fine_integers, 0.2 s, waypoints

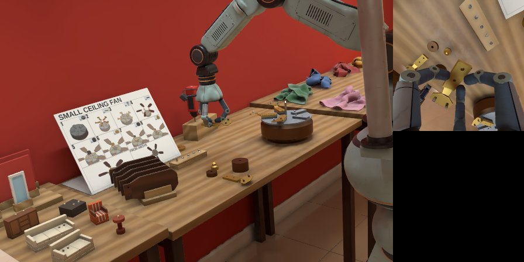R 600 51 152, -2 -1 -100, 35 -94 0, 25, tips 0 -26 132, 13 12 130, -13 12 130. Base. Camera -505 1228 617, 68 -67 -29, -72 -68 -11
59975,5058,15169,30882,5643,-341,2451,0,-2551,13248,1293,1213,12953,-1271,1207,12974,0,0,0

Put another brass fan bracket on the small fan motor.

62366,-427,17169,30501,7382,-339,991,0,-1679,12776,1012,602,12707,-1066,607,12671,1,9,-1
